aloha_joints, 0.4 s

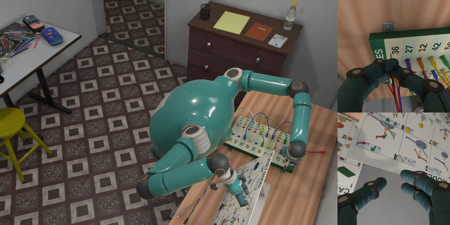R joints 147 131 -77 123 117 -93 -91, 369 -401 1079, 46 21 -86, -49 87 -5, 21, tips 0 -20 145, 12 18 146, -12 19 147. L joints 136 29 -100 85 -71 100 -109, 473 44 863, -6 49 -87, -99 9 12, 0, tips 0 4 143, 12 -1 144, -12 -12 147. Torso joints 357. Base. Camera 425 -1097 2193, -33 61 -72, 88 48 0
[2.372, 0.511, -1.746, 1.479, -1.240, 1.752, -1.894, 0.00, 0.000, 0.004, 0.143, 0.012, -0.001, 0.144, -0.012, -0.012, 0.147, 2.571, 2.288, -1.347, 2.140, 2.044, -1.625, -1.583, 0.17, 0.000, -0.020, 0.145, 0.012, 0.018, 0.146, -0.012, 0.019, 0.147, 0.357, 0.000, 0.000, 0.000]

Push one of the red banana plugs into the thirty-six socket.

[2.348, 0.600, -1.816, 1.610, -1.268, 1.752, -1.866, 0.00, 0.000, -0.010, 0.135, 0.012, 0.008, 0.139, -0.012, 0.009, 0.138, 2.570, 2.288, -1.349, 2.140, 2.044, -1.624, -1.584, 0.17, 0.000, -0.019, 0.145, 0.012, 0.018, 0.146, -0.012, 0.019, 0.147, 0.357, 0.000, 0.000, 0.000]
